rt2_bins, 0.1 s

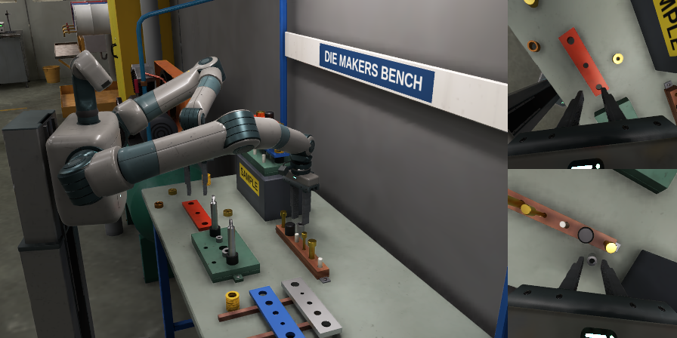R 703 -26 58, 0 0 -100, -49 87 0, 42. L 365 92 128, 0 0 -100, 99 -12 0, 43. Base. Camera 393 -1531 832, 10 93 -36, 99 -11 -2

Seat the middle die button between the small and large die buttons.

0 128 128 126 128 128 128 170 128 128 128 128 128 128 169 128 128 128
